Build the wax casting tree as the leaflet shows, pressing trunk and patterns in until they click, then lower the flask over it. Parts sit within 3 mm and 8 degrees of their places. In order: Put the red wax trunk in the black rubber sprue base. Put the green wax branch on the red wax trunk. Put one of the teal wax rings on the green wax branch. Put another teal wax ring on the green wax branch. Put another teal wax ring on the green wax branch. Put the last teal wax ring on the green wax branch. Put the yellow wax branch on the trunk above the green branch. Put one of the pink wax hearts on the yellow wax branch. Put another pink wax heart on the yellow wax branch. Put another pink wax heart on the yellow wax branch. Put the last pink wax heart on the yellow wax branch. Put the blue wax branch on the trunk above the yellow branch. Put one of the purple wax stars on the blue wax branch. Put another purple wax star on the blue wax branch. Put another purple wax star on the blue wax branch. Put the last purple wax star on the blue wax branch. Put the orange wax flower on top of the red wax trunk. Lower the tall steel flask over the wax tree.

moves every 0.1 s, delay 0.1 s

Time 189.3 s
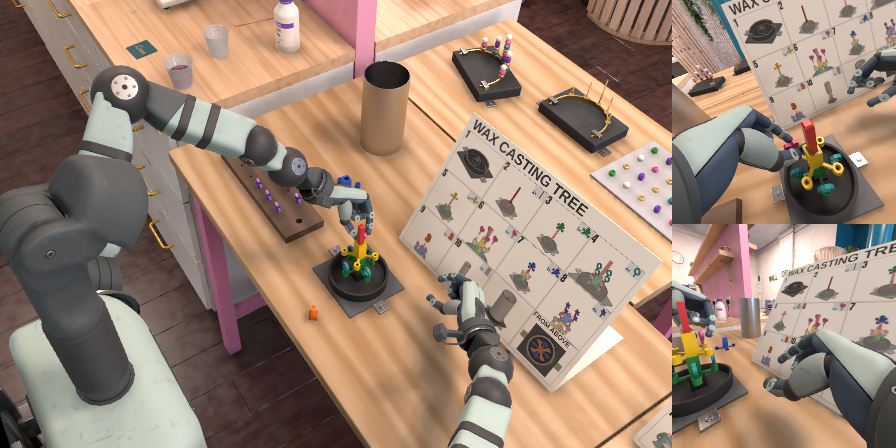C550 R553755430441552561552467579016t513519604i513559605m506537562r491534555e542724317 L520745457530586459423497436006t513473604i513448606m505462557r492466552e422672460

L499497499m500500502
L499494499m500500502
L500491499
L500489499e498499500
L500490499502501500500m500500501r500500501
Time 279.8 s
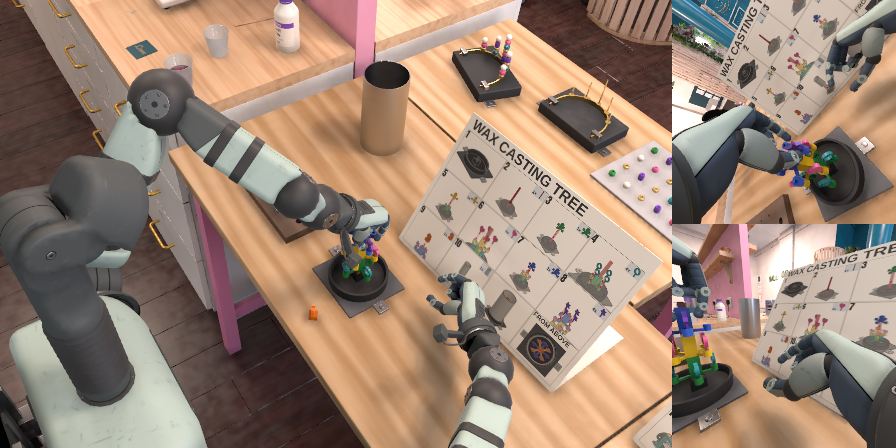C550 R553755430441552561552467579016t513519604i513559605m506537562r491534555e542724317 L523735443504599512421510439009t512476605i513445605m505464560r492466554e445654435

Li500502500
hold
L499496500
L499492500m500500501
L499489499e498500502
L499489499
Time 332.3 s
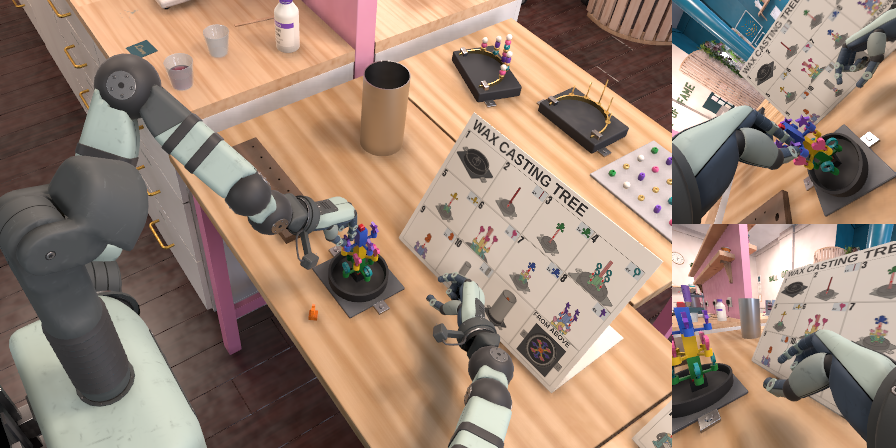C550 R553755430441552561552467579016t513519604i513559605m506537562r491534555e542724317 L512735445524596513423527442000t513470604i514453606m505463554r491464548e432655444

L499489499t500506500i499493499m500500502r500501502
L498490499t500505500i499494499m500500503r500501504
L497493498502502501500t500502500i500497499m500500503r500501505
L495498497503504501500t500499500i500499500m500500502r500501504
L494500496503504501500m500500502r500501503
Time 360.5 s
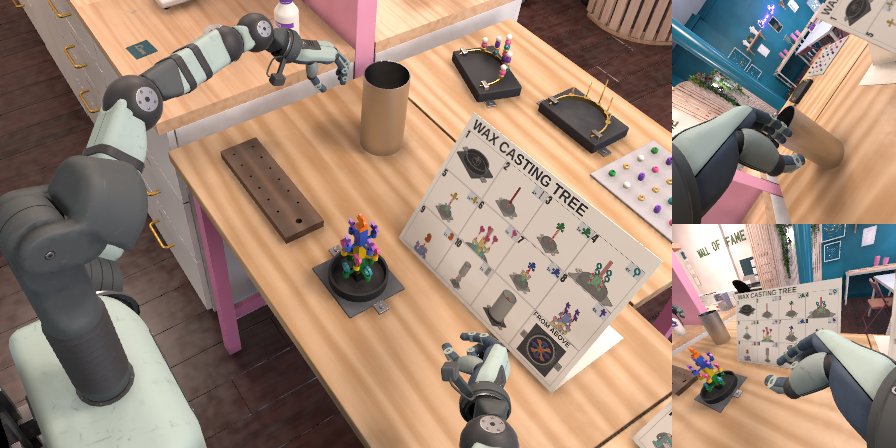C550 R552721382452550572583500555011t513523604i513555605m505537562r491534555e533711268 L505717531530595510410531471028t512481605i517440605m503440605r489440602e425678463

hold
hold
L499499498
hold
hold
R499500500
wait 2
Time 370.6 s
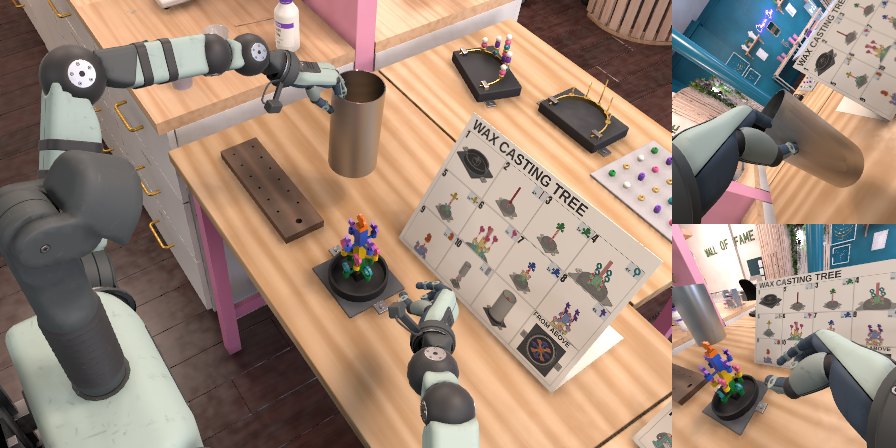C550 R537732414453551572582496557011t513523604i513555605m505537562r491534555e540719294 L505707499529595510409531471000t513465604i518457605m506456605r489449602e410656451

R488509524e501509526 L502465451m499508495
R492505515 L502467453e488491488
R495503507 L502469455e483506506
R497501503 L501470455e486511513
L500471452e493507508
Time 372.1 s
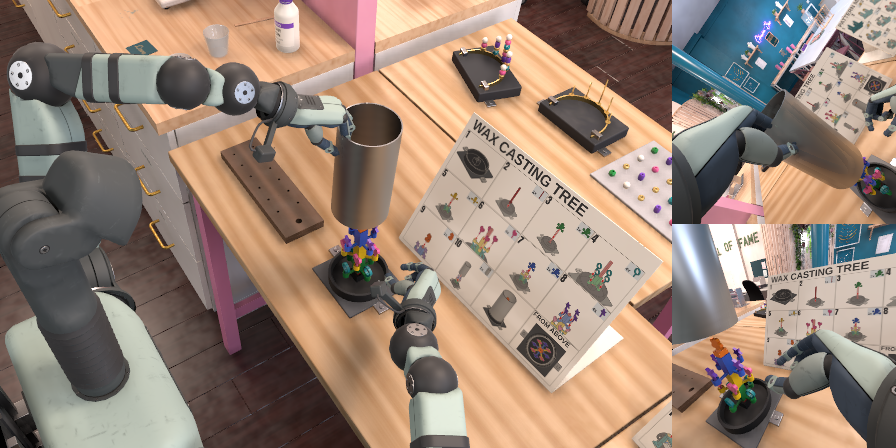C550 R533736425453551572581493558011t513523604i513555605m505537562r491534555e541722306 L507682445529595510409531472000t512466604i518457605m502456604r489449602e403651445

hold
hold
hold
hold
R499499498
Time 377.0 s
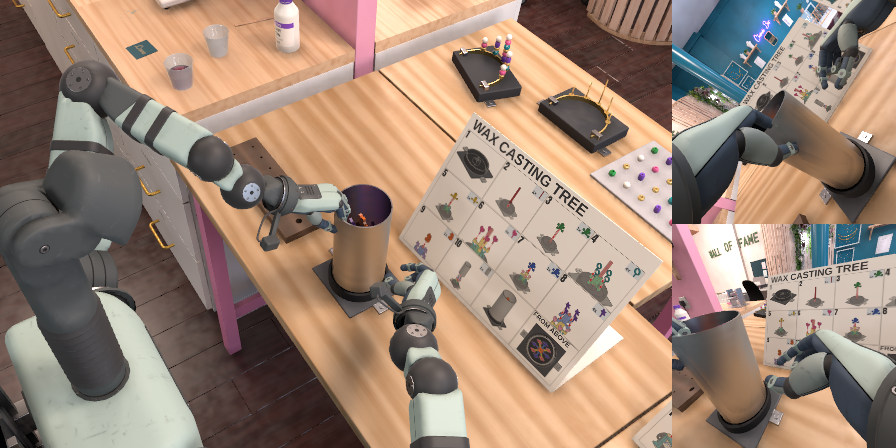C550 R533736425453551572581493558011t513523604i513555605m505537562r491534555e541722306 L507728444533594511410534472000t513466604i518457605m505457604r489450602e410671462

L499504499
L499503498e503507503
L499501498
L498499498
hold
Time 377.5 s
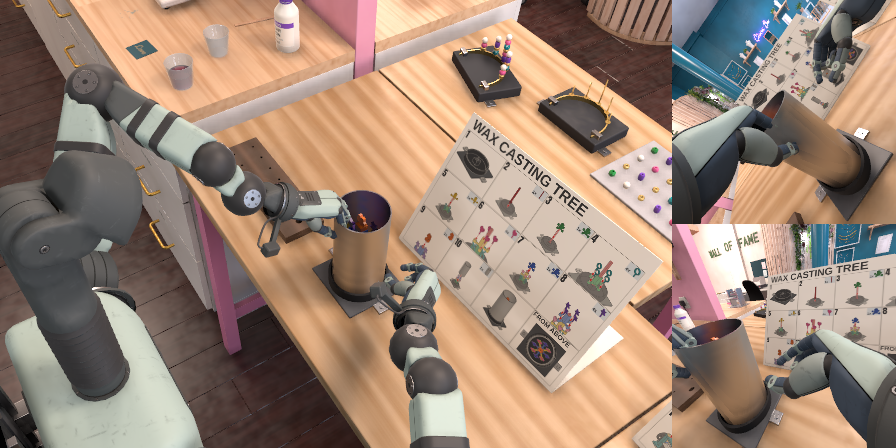C550 R533736425453551572581493558011t513523604i513555605m505537562r491534555e541722306 L507731444533594511410534472000t513466604i518457605m505457604r489450602e411673463

hold
hold
Lt507466479m499506497r501505498
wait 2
L500500498500500500500t503481492i499510496m500503499r500502499
Lt499500500i500501500m501500500r499500500
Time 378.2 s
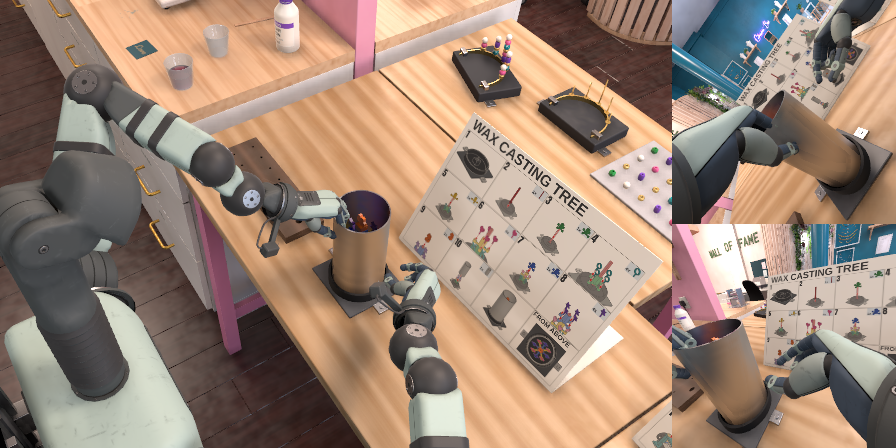C550 R533736425453551572581493558011t513523604i513555605m505537562r491534555e541722306 L507731444533594511410535472000t513466604i518457605m504456605r490450601e411673463

Lt500501500i500499500r500499500
Lm500499500r500499500
Lt501499499i500499499r500499500
Lt501500500m500498500r500498500
Lt501503500i500495500m501495500r500495500
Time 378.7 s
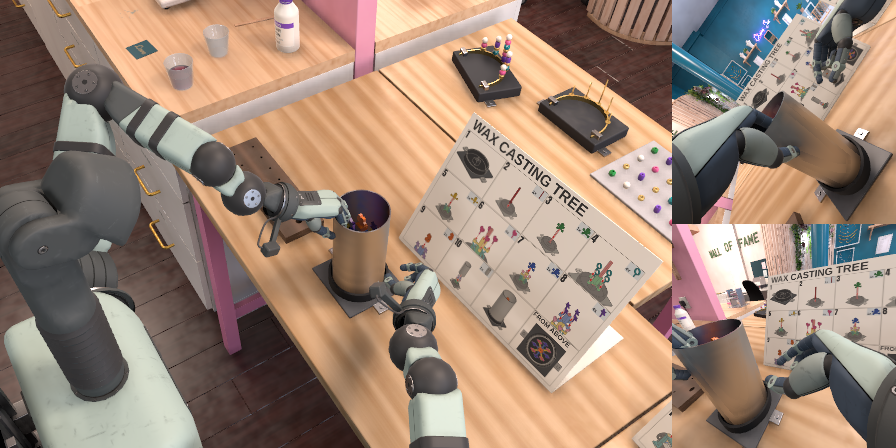C550 R533736425453551572581493558011t513523604i513555605m505537562r491534555e541722306 L507731444533594511410534472001t512469604i518455605m505455605r490449602e411673463

Lt500508500i500489500m500491500r500491500
L499500499t500511500i499486500m499488500r500490500
Li500491500r500492500
Lr500497500
hold
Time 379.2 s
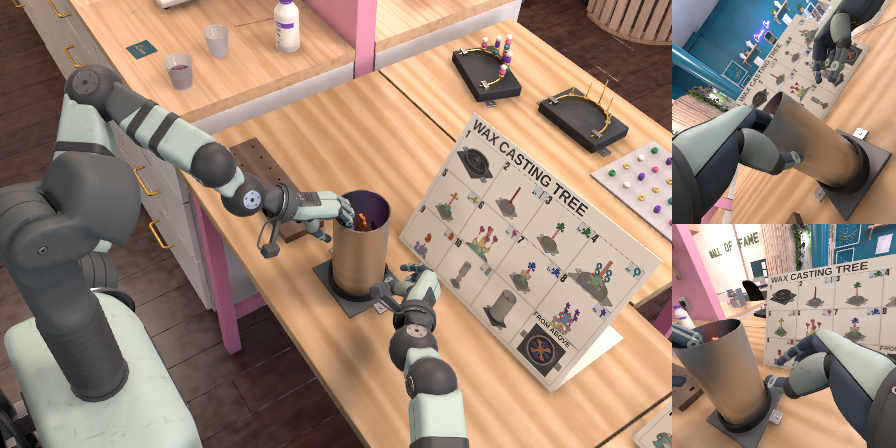C550 R533736424453551572581493558011t513523604i513555605m505537562r491534555e541722306 L507732444533594511410535472024t513479604i518442605m504443605r490438602e411673463

L499497499r500502500
L499493499m499500500
L499484499r500503500
L500475499
L497470500
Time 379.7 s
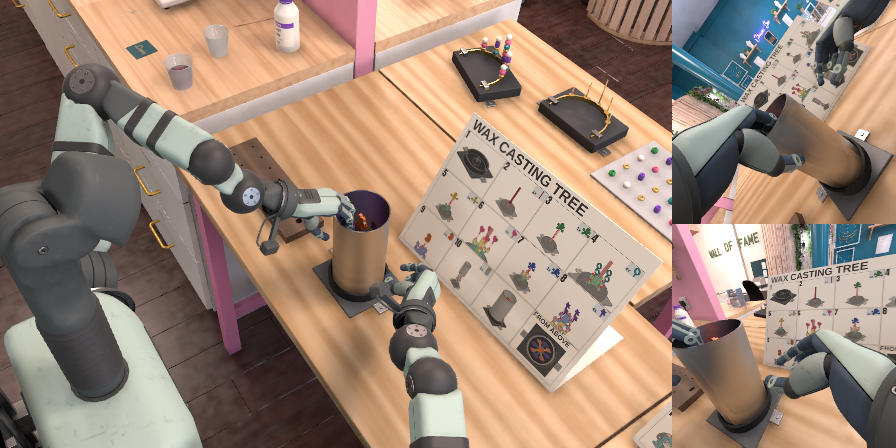C550 R533736424453551572581493558011t513523604i513555605m505537562r491534555e541722306 L507729444533594511410535472026t513480604i518441605m503442605r490439602e411672463

L493468502
L483472507
L470481513
L464488516
L466492515e466528506
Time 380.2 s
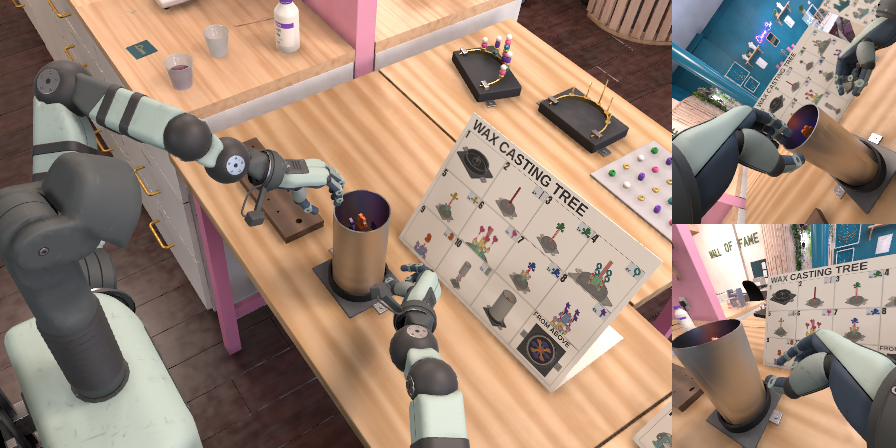C550 R533736424453551572581493558011t513523604i513555605m505537562r491534555e541722306 L500715447533594511410535472026t513480604i518441605m503442605r490440602e399671461

L474494511e477525505
L484496506e487518504
L492497502
L496498500
hold
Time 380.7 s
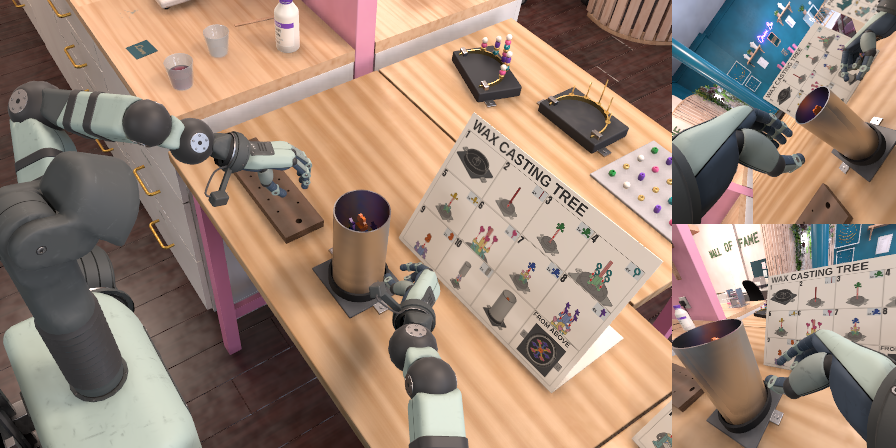C550 R533736425453551572581493558011t513523604i513555605m505537562r491534555e541722306 L488712453533594511410535472027t513480604i518441605m503442605r490440602e387682463

hold
hold
hold
hold
L500500499
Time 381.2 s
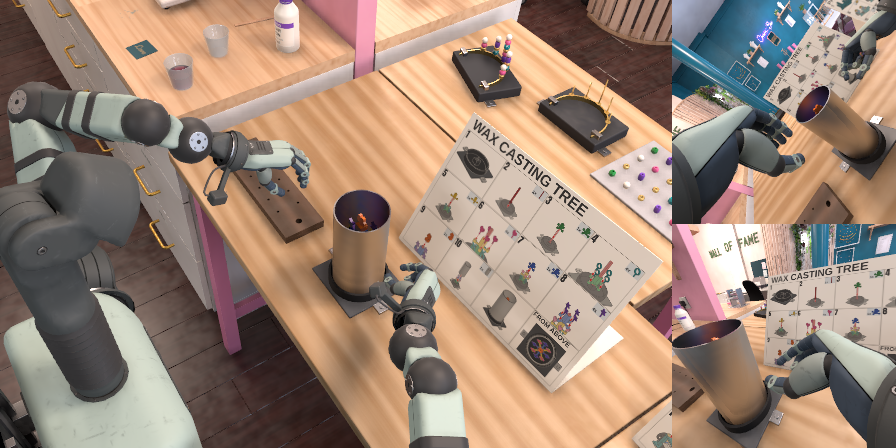C550 R533736424453551572581493558011t513523604i513555605m505537562r491534555e541722306 L488712453533594511410535472027t513480604i518441605m503442605r490440602e387682463

hold
L500500499
hold
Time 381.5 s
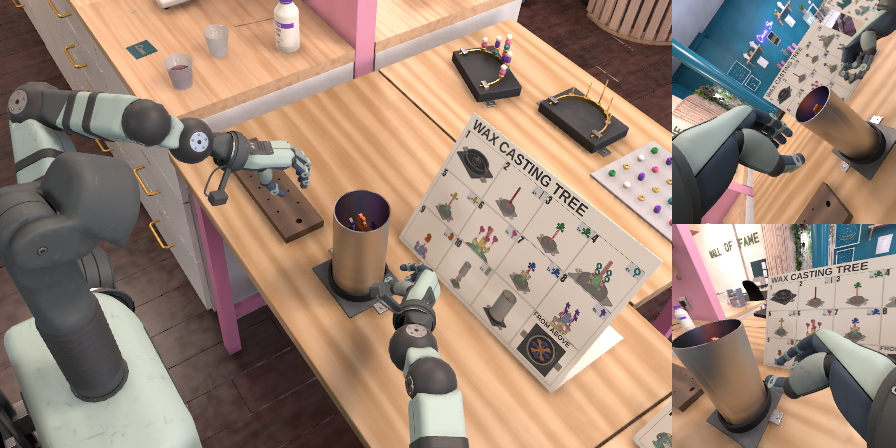C550 R533736424453551572581493558011t513523604i513555605m505537562r491534555e541722306 L488712453533594511410535472027t513480604i518441605m503442605r490440602e387682463

L500499499
hold
hold
hold
hold
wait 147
done
